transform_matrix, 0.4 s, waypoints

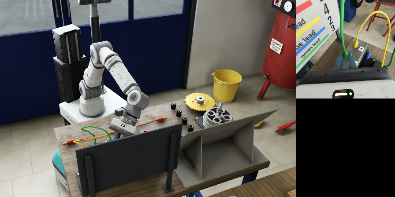R 679 -290 140, 20 -72 -67, -96 -26 -1, 15. Base. Camera 1393 -790 1030, -59 55 -59, 67 74 3
matrix: 0.168 -0.965 0.201 0.679 -0.647 -0.262 -0.716 -0.290 0.744 -0.010 -0.668 0.140; gripper: 0.015
base: 0.000 0.000 0.000

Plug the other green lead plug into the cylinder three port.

matrix: 0.169 -0.967 0.189 0.675 -0.651 -0.254 -0.716 -0.289 0.740 -0.002 -0.672 0.135; gripper: 0.000
